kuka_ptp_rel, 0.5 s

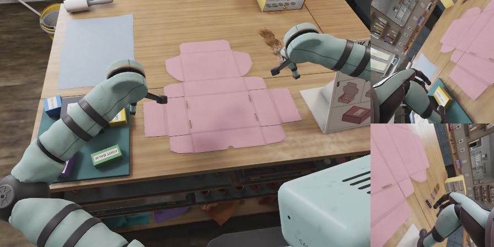R joints 100 53 -75 88 97 -111 83, 614 -201 1027, -10 -43 -90, 99 0 -11, 35, tips 13 6 96, 13 72 95, 5 37 63. L joints 71 74 -40 112 99 -110 81, 538 289 1037, -5 16 -99, -100 1 5, 35, tips 13 -6 96, 13 -72 95, 5 -37 63. Torso joints 211. Base. Camera 93 207 1606, 53 -8 -84, -13 -99 1

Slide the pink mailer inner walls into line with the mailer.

R: PTP_REL {A1 -3.17, A2 -2.34, A3 -0.30, A4 -5.05, A5 -5.78, A6 3.96, A7 -4.79}
R: GRIP(27.9)
R: SET_thumb({thumb_x 0.3, thumb_y -2.8, thumb_z 2.3})
R: SET_index({index_x 0.1, index_y 1.9, index_z 1.3})
R: SET_middle({middle_x -0.2, middle_y 0.1, middle_z -0.7})
L: PTP_REL {A1 9.70, A2 -18.32, A3 -10.74, A4 -18.19, A5 -8.43, A6 -8.15, A7 -1.85}
L: GRIP(27.8)
L: SET_thumb({thumb_x 0.2, thumb_y 2.7, thumb_z 2.0})
L: SET_index({index_x 0.1, index_y -2.0, index_z 1.1})
L: SET_middle({middle_x -0.2, middle_y 0.3, middle_z -0.2})
